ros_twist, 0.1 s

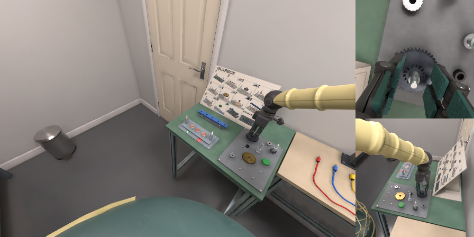R 779 21 55, 1 1 -100, -99 11 -1, 36. Camera 115 51 641, 57 45 -69, 63 -78 0

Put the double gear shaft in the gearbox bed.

twist: {linear: {x: 0.002, y: -0.001, z: -0.003}, angular: {x: 0.00, y: 0.00, z: 0.00}}
gripper: {position: 0.000}
